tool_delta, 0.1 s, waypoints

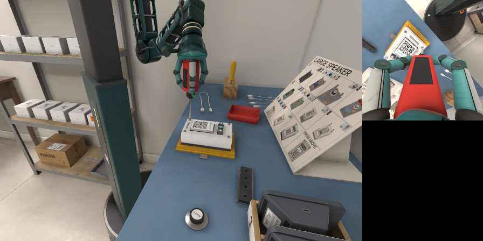R 35 197 600, 1 100 0, 0 0 100, 38, tips 0 -31 151, 24 14 151, -19 11 151. Base. Camera 1239, 0 48 88, 100 0 0

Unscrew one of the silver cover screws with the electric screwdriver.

R500500515500500500485t500532485i461478473m535480473 B500500500
